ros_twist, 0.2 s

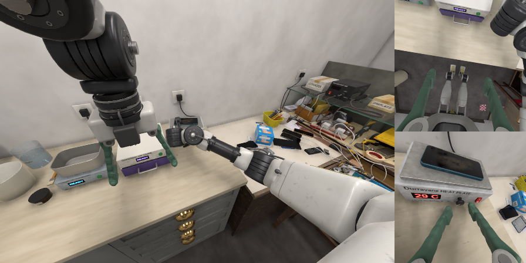R 763 -216 36, 60 -46 -65, -20 -88 44, 42. L 434 11 279, 0 0 -100, 0 -100 0, 124. Head -22 38. Camera 202 -32 548, 73 -30 -62, -37 -93 0

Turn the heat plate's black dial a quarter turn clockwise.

right_twist: {linear: {x: 0.051, y: -0.010, z: 0.000}, angular: {x: 0.00, y: 0.01, z: -0.01}}
right_gripper: {position: 0.042}
left_twist: {linear: {x: 0.000, y: 0.000, z: 0.000}, angular: {x: 0.00, y: 0.00, z: 0.00}}
left_gripper: {position: 0.124}
head: {pan: 0.00, tilt: 0.00}
